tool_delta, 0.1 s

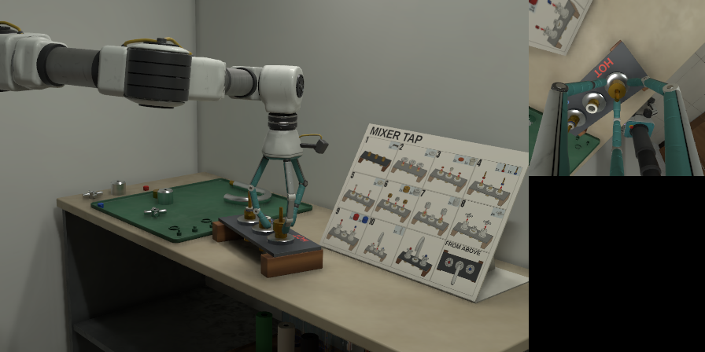R 38 485 1575, 0 100 0, -69 0 -72, 44, tips 0 -29 199, 25 15 199, -24 14 200. Base. Camera 571, 0 24 97, 100 -1 0

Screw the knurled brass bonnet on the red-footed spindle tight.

R500500500500500500491t500505500i494496501m504497500 B500500500
